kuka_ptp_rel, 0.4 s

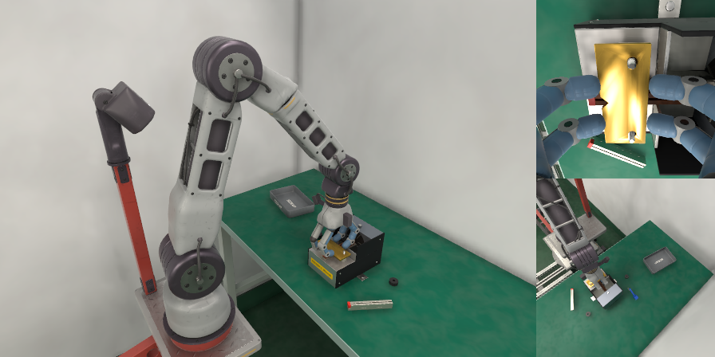R joints 8 11 130 -1 40 -8, 696 -59 79, -1 -1 -100, 100 1 -1, 36, tips 18 -26 131, 18 26 129, -18 26 130, -18 -26 130. Torso joints 305. Base. Camera 119 -625 715, 48 74 -46, 83 -56 -3

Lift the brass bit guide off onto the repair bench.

GRIP(19.3)
SET_thumb({thumb_x 0.0, thumb_y 4.2, thumb_z -2.0})
SET_index({index_x 0.0, index_y -4.6, index_z -2.6})
SET_middle({middle_x 0.0, middle_y -6.3, middle_z -2.3})
SET_ring({ring_x 0.0, ring_y 4.1, ring_z -2.2})
